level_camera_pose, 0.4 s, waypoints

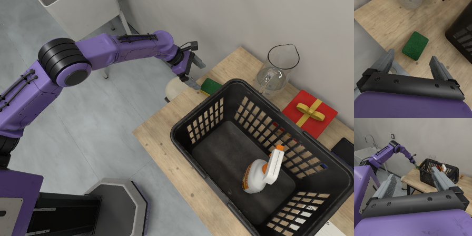R -318 276 -210, 35 22 91, 93 -23 -30, 94. L 13 724 483, 62 77 -15, -23 0 -97, 94. Camera 813, -10 92 38, 99 11 0
R420569198535522591593477470094 L503681371562577485477500403094

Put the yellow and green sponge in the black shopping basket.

R420569197535522591593477470094 L505685370562577485477500403094
